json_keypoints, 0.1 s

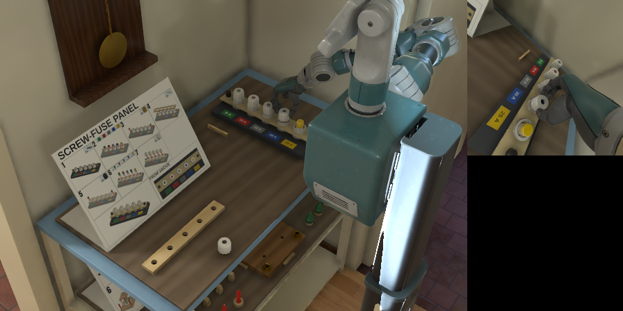R 474 -377 102, 0 0 -100, 100 6 -1, 26, tips 15 26 124, 23 69 126, 6 66 125, -10 42 56, -22 41 52. Base. Camera -354 931 1309, 46 -58 -67, -79 -62 0
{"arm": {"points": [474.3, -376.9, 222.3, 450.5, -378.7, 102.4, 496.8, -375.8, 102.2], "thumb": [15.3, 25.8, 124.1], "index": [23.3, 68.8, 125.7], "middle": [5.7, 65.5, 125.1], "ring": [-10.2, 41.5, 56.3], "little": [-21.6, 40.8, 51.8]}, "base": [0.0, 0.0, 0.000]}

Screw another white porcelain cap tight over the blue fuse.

{"arm": {"points": [473.2, -373.6, 222.2, 457.4, -370.3, 102.2, 488.0, -377.9, 102.1], "thumb": [20.2, 45.4, 118.2], "index": [22.1, 56.3, 122.4], "middle": [6.2, 56.1, 122.1], "ring": [-10.2, 43.5, 55.4], "little": [-21.4, 41.3, 51.3]}}
